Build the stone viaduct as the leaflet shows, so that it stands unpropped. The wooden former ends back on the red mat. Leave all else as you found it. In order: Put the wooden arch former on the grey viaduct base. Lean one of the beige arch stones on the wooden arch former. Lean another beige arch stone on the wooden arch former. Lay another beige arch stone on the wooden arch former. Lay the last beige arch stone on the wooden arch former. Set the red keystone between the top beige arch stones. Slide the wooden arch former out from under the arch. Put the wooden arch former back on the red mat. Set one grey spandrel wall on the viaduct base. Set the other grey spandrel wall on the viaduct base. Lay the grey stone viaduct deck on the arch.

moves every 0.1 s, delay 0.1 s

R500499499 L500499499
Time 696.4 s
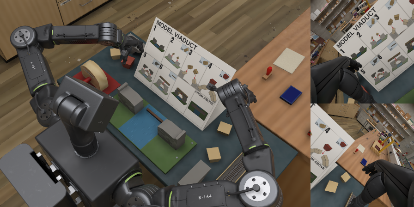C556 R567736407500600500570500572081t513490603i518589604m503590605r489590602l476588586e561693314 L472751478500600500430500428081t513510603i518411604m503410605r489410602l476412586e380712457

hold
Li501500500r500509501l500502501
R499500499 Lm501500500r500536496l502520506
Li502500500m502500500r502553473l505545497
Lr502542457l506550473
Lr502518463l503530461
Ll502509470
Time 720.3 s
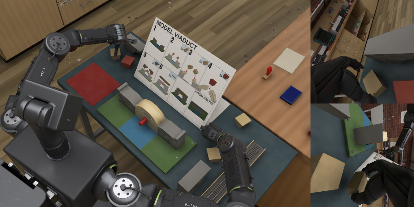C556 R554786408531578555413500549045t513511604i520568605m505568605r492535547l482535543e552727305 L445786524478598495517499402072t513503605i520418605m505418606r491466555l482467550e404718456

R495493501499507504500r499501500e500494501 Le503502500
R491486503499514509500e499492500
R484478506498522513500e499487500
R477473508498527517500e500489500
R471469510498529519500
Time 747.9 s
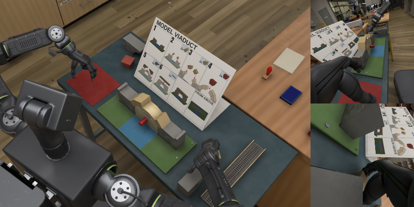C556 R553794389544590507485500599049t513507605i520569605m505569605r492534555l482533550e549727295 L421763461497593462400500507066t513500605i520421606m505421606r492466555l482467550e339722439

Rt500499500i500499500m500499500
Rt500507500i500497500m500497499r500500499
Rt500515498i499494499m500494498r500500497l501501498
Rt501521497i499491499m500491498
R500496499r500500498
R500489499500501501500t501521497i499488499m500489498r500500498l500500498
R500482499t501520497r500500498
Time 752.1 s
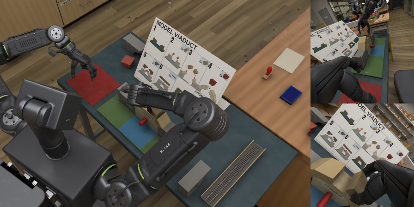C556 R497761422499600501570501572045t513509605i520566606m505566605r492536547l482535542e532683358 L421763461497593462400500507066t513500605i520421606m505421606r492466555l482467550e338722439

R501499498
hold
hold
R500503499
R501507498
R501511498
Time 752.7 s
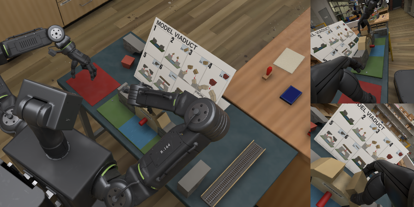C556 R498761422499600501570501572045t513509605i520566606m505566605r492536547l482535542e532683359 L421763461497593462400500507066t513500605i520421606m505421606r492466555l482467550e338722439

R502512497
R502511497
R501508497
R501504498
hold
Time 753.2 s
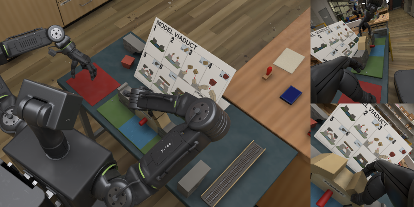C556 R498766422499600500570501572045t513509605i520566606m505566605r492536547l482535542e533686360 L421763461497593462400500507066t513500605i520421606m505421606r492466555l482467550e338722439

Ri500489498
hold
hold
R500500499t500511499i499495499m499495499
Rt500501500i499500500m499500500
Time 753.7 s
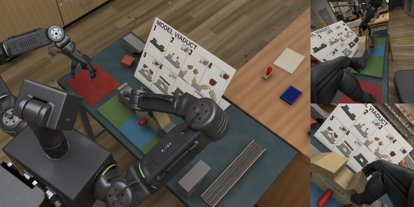C556 R498766422499600500570501572045t513509605i520566606m505566605r492536547l482535542e533686360 L421763461497593462400500507066t513500605i520421606m505421606r492466555l482467550e338722439

Rt500499500i500501500m500501500
Rt500499500i500502500m500502500
Rt500499500i500502500m500502500
Rt500498500i500503500m500503500
Rt500493500i500509500m500508500r500500502l500499503
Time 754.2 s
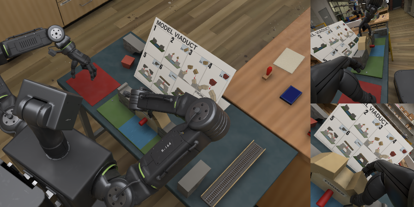C556 R498766422499600501570501572051t513506605i520570606m505570606r492536547l482535542e533686360 L421763461497593462400500507066t513500605i520421606m505421606r492466555l482467550e338722439

Rt500489500i500512500m500512500r500499503
Rt500493500r500498504l500498505
Rr500499505l500500503
R500492498l500500502
R500480498r500501503l501500501
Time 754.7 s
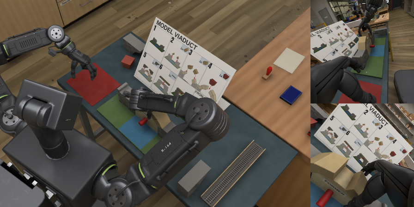C556 R498766422499600500570501572072t513497605i520581606m505581606r492534553l481534548e533686360 L421763461497593462400500507066t513500605i520421606m505421606r492466555l482467550e338722439

R505470500501497501500r500500502l500500501e502488480
R513465503502490503500l500500501
R525463508503483506500l500500501
R538462514503478509500l501499501
R548461518504475511500l501499501
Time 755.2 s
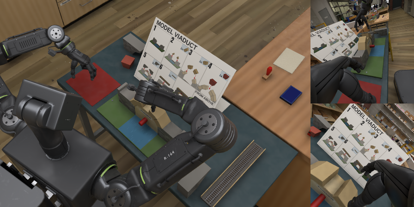C556 R505752425492600502557503582072t513497605i520581606m505581606r492534555l482533549e539684346 L421763461497593462400500507066t513500605i520421606m505421606r492466555l482467550e339722439

R553460520505474511500
R556461521505474510500
R557462522505474510500
R557465523505474510500
R556467523505473510500
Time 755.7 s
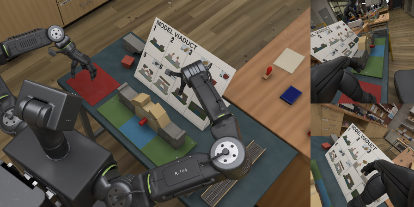C556 R527736435476597500522505597072t513497605i520581606m505581606r492534555l482533550e547696337 L421763461497593463400500507066t513500605i520421606m505421606r492466555l482467550e338722439

R550474520506474510500
R540483516505475510500
R527492510504480508500e496515532
R514498505503488505500e496507520
Re498502509
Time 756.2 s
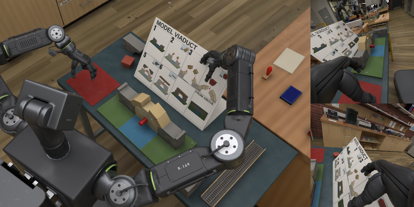C556 R543728442463593496490500599072t513497605i520581606m505581606r492534555l482533550e547703349 L421763461497593462400500507066t513500605i520421606m505421606r492466555l482467550e338722438

hold
hold
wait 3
R499499499
hold
R499499499
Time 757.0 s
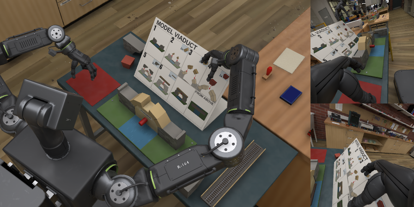C556 R543728442463593496489500599072t513497605i520581606m505581606r492534555l482533550e547703349 L421763461497593462400500507066t513500605i520421606m505421606r492466555l482467550e338722438

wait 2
B499501497
B495505488
R499499498 B489512475
B484518463
B480523452
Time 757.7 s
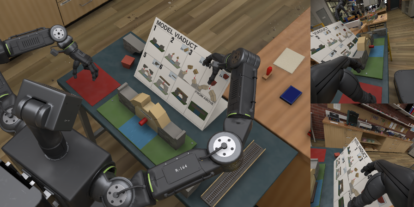C556 R544729435463593498494500600072t513497605i520581606m505581606r492534555l482533550e541703339 L424763460495593463401500512066t513500605i520421606m505421606r492466555l482467550e339722443

B476528442
B473531434
B471534429
B471535426
B470536426
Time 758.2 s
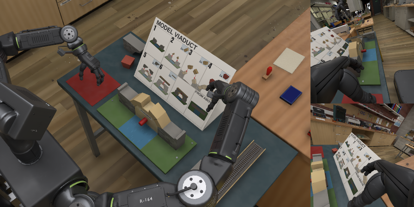C556 R542729401463593507518500598072t513497605i520581606m505581606r492534555l482533550e515703308 L431763455486593465407500536066t513500605i520421606m505421606r492466555l482467550e346722459

B471535428
B473533432
B475529439
B478524447
B483520458
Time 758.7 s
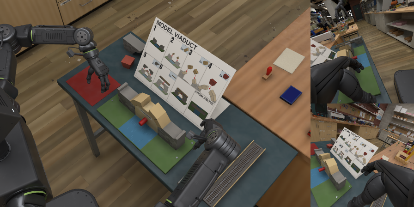C556 R531728368467593516543500590072t513497605i520581606m505581606r492534555l482533550e483703285 L437763448478593469419500558066t513500605i520421606m505421606r492466555l482467550e356722473

B488514470
B493508482
hold
hold
hold
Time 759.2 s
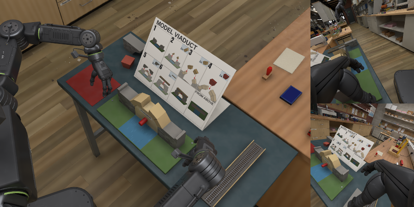C556 R526729358468593519550500587072t513497605i520581606m505581606r492534555l482533550e475704281 L439763445476593471424500565066t513500605i520421606m505421606r492466555l482467550e360722476

hold
hold
R495499503500496493500t500503500i500496500m500496500 L500498504502492500500
R492501507500491486500t500509500i500491500m500490500 L503497510504483501500
R484506514500486479500t500510500i500489500m500488500 L507498521506475501500
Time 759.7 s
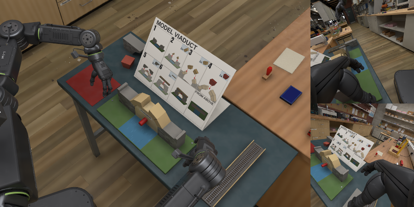C556 R526729358471594518548498588067t513499605i520579606m505579606r492534555l482533550e474703280 L439763446477593471421499561066t513500605i520421606m505421606r492466555l482467550e358722476

R478512520499482475500t500510500i500489500m500489500 L510501531508469501500
R472519526499480472500t500508500i500496500m500495500 L513506540508465501500
R468524531499479470500t500502500i500496500m500497500e498502493 L516509546509463501500
R466529534500479469500t500503500 L517512550509463501500
R464532535500479469500m500497499 L518513552510463501500
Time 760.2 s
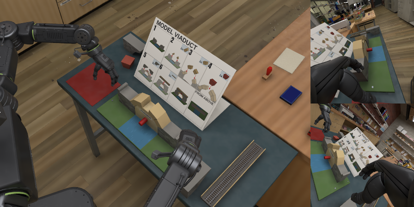C556 R517736368505599514519486597044t513511605i520567606m505567606r492534555l482533550e474704276 L445765461487595473402492518066t513500605i520421606m505421606r492466555l482467550e353723475

R463535536500479470500t500509499i500495500m500494499r500500498l500500499 L518515553510462502500
R462536537500479470500t500501500i500499500m500499500r499500500l500500501 L519516553510462502500
R462537538500478470500t500499500i500501500m500502501r500500501l500500501e506500519 L519517553510462501500
R462538537500478470500r500500501e508504524 L519517553511462501500e523495502
R461539537499478470500 L519518552511462501500
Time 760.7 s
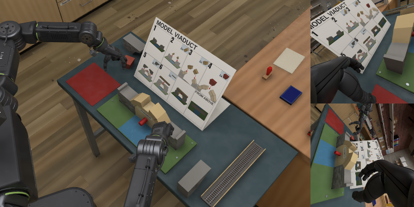C556 R504749383540590520486485598037t513515605i520564606m505564605r491534555l482533550e475705279 L452771482496598480406489468066t513500605i520421606m505421606r492466555l482467550e357723476

R461540536500478469500 L519518550511463501500
R463540536500478469500 L518519546511463502500
R464539535501478469500 L516518541510464502500
R466538534500479469500 L512517531510467501500
R468538532500479469500 L508514522508472501500
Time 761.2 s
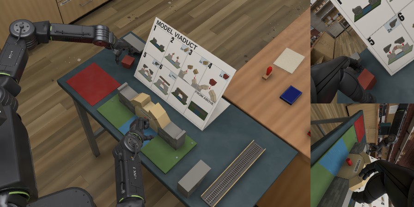C556 R488767401568562539449502586040t513513605i520565606m505566606r492534556l482533550e480721294 L460780505500600493440495420066t513500605i520421606m505421606r492466555l482467550e373722476

R470537529500479469500 L504509511506482500500
R474535526500480470500 L502504505504491500500
R480530519500482473500
R487523512500485477500 L500499499
R493514506500490485500
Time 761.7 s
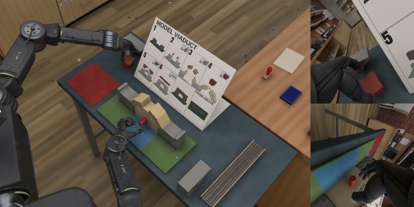C556 R477781413574532560433528568040t513513605i520565606m505566606r492534556l482533550e480736304 L462784510501600500458500409066t513500605i520421606m505421606r492466555l482467550e378722475

hold
hold
hold
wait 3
R501498498 L499499498
hold
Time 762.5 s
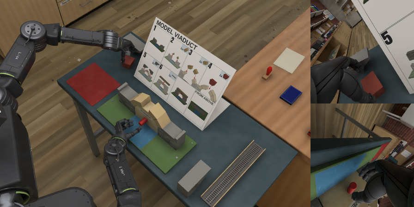C556 R476783414572525564431534564040t513513605i520565606m505566606r492534556l482533550e480737305 L462784510500600500458500409066t513500605i520421606m505421606r492466555l482467550e378722475

L500498498
L500498498
hold
hold
L499508499t500498500i500501500m500502500
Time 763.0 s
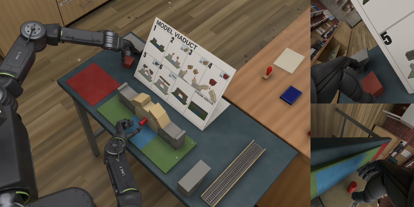C556 R476783414572525564431534564040t513513605i520565606m505566606r492534556l482533550e480737304 L462784509500600500458500409066t513500605i520421606m505421606r492466555l482467550e378722475

L500517499500499500500m500501500
L500523499t500491500i499504500m500504499r500500499l500500499e510505498
L500522499t499500500i500499500m500500499r499500500l500500501
L499515498t500493500i500503500m500504500r500500499l500499500
Lt500502500i500501500m500500501r500500501l500500501
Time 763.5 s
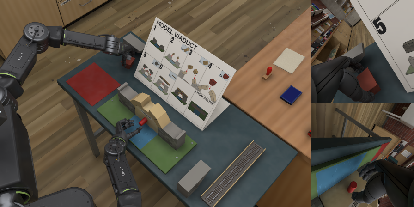C556 R476783414572525564431534564040t513513605i520565606m505566606r492534556l482533550e480737304 L462792509500600500459500409059t513495605i520423606m505424605r492467555l482467550e380724475

Li500501500
Lm500499500
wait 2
Lt500497500i500503500m500505500
hold
Lt500497500i500503500m500505500
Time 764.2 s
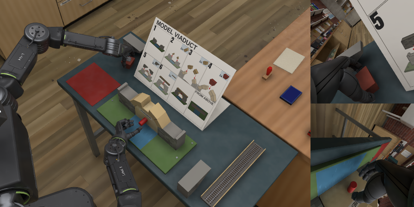C556 R476783414572525564431534564040t513513605i520565606m505566606r492534556l482533550e480737304 L462792509500600500459500409056t513495605i520426606m505427605r492467556l482467550e380724475

Lt500497500i500504500m500505500
Lt500497500m500505500
Lt500497500i500504500m501500500
Lt500501500i500504500m500499500
Li500504500
Lt500498500i500501500m500502500
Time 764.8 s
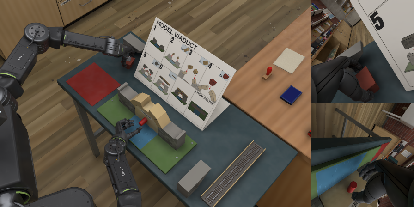C556 R476783414572525564431534564040t513513605i520565606m505566606r492534556l482533550e480737304 L462792509500600500459500409049t513493605i520432606m505431606r492467556l482467550e380724475

Lt500489499i499504499m500506499r500500498l500500498
Lt501481498i499508499m500509498
Lt501480497i499510498m500509497r500500497l501500498
L500495499t501480497i499512499m500511498l501499498
L500489499500501500500t501480497m500511498r500500498
L500482499r500500498l500500498
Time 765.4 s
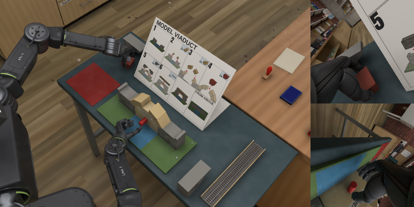C556 R476783414572525564431534564040t513513605i520565606m505566606r492534556l482533550e480737304 L462791509500600500459500409045t513491605i520433606m505433605r492467552l483466547e380724475

L500477499r500500498l500500498
L500479499
L500486499r500500498l500500498
hold
hold
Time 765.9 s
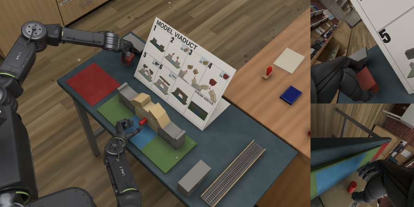C556 R476783414572525564431534564040t513513605i520565606m505566606r492534556l482533550e480737304 L462785510500600500458500409045t513491605i519434606m505433605r492467549l482467544e379722475

Li500511498r500499498l500499499
hold
L498497497
L496489492500502500500
L494478485500504500500i499510498r499499499l500499499
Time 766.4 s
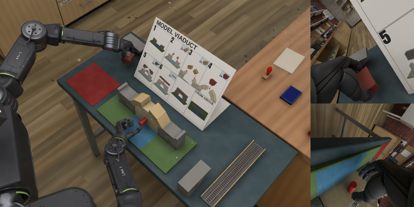C556 R476783414572525564431534564040t513513605i520565606m505566606r492534556l482533550e480737304 L462784509500600500457500410045t513491605i520434605m506433605r492466548l482466543e378722475

L494467474500506500500
L495460464499508500500
L500458455499508500500e492486500
L505460450499508501500e499486499
L511464446499507501500e510484497
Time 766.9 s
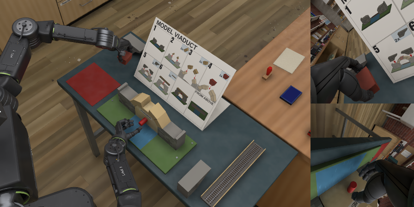C556 R476783414572525564431534564040t513513605i520565606m505566606r492534556l482533550e480737304 L462769494501600499448500414045t513491605i520434605m506433605r491465547l482465543e373717476

L516468443499507501500e517481495
L520472441499506500500e525473491
L522475440499506500500e531466487
L524478441499505500500e535464483
L525480441500505500500e536467481
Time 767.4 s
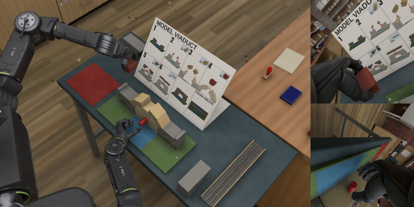C556 R476783414572525564431534564040t513513605i520565606m505566606r492534556l482533550e480737304 L470758470500600498441499419045t513491605i520434605m506433605r491465547l482465543e383706472

L527483441500505500500e539467476
L528485441500505500500e541471473
L528488441499504500500e542472469
L528490441499504500500e541475466
L527493443499504500500e540482466
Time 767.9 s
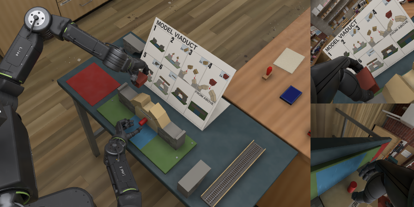C556 R476783414572525564431534564040t513513605i520565606m505566606r492534556l482533550e480737305 L483752446500600498436498423045t513491605i520434605m506433605r491465547l482465543e399694461

L525497446499504500500t502479497r500499500e536490469
L519503456499504500500e529497476
L512507467500504499500
L505506480
hold
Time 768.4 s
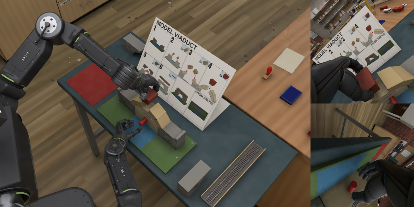C556 R476783414572525564431534564040t513513605i520565606m505566606r492534556l482533550e480737305 L491753429500600498432498427045t513491605i520434605m506434605r491464547l482465543e411691451

hold
hold
hold
L499503499501500500500
L499507500503501500500
L499512500
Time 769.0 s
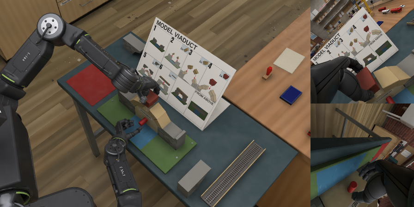C556 R476783414572525564431534564040t513513605i520565606m505566606r492534556l482533550e480737304 L491755428500600499431499427045t513491605i520434605m506434605r491464547l482465543e412691451

L499515500503501500500
L499516499
L499516499
L499512499
L499509500
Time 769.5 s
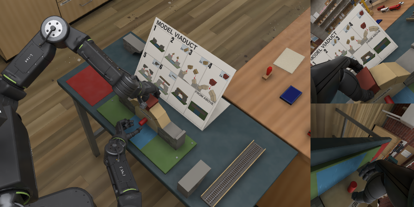C556 R476783414572525564431534564040t513513605i520565606m505566606r492534556l482533550e480737304 L491762428500600501431501428045t513491605i520434605m506434605r491464547l482465543e414694451

L499505500
hold
hold
R507503506t500504500i500496500m500496500 Lt501484498i499508499m499508498
R514505512t500504499i500498499m500498499l500500499 Lt500495500i500503500m500503500
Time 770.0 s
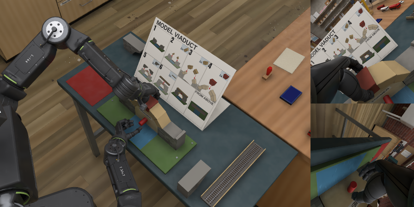C556 R477783414572525564431534564038t513514605i520565606m505565606r492534556l482533550e480737305 L491763429500600501431501428045t513491605i520434605m505434605r491464547l482465543e414695451

R519507516501500499500t500510498i500495499m500495498r500500498l500500498 Lt500501500i500499500m500499500
R518506515t500501500i500499500m500499500r500500499l501500500 Lt500501500i500499500
R512504510t500506499i500496500m500496499l501500500 L499500499t500501500i500498500m500498500
Rt500498501i500499501m500499501r500500501l500500501 Lt500502500i500498500m500497500
Rt500503500i500498500m500498500 Lt500503500i500497500m500496500
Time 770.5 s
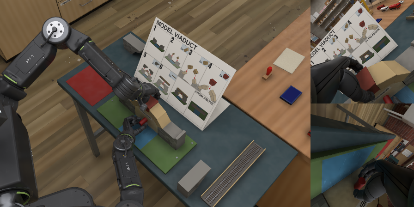C556 R483786420573524565432534564026t513521604i520560605m505560605r492534555l482533550e479739309 L491763429500600501431501428050t513494605i520431605m505431605r491464547l482465543e414695451

Rt500497501i500501500m500500501 Li500497500
Lt500499500i500497500m500497500r500500503l500501503
Ri500501500 Lm500499500r500501503
Lr500502506l501502505
Lr500500503l500500503
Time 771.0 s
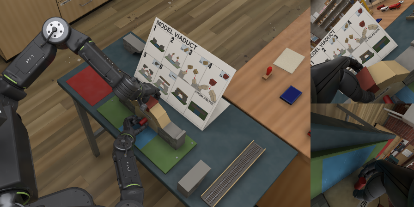C556 R483786420573524565432534564029t513519605i520560605m505560606r492534555l482533550e479739309 L491763429500600501431501428054t513495605i520428605m506427605r491466551l482466546e414695451

R499500500 Lr500500503l500500501
Lt499500500l500500501
Lr500500502
hold
Lr500500501l500500501
hold
Lr500501501
Rt500506500i500495500m500494500 Ll501500501
hold
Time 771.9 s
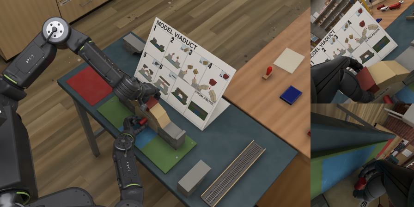C556 R483786420573524565432534564027t513520605i520559605m505558606r492534555l482533550e479739309 L491763429500600501431501428054t512494605i520428605m506427605r491466555l482467549e414695451

Rt500506500i500495500m500494500
Rt500505500i500495500m500494500 Ll500501500
Rt500505500i500495500m500499500
Rt500501500i500495500
Rt500502499i500498500m500497499
